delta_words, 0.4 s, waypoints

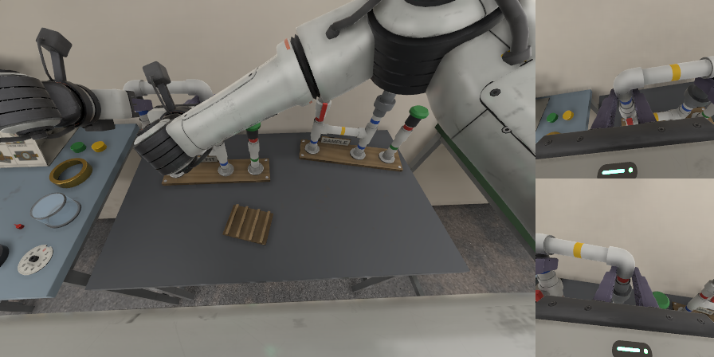R -148 284 439, -4 33 94, 100 -2 5, 32. L -317 292 434, -3 56 83, 100 1 3, 32. Base. Head -2 54. Camera 572, 0 81 59, 100 0 0

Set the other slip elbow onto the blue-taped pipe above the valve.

R left 1 down 8 tipnear 2 tipright 1 close 10 L right 1 down 7 tipnear 2 close 32 B500500500
